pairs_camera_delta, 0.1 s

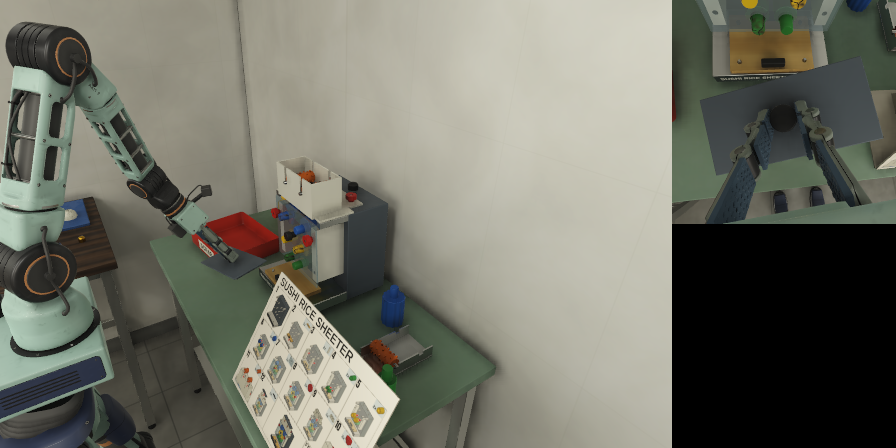R -293 78 1177, 53 64 56, 63 14 -76, 28. Base. Camera 841, 0 -88 -48

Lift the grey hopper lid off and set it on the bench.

position x=-14 y=+40 z=+22 rotation rx=+2.4 ry=+0.2 rz=+3.8 grip=-28
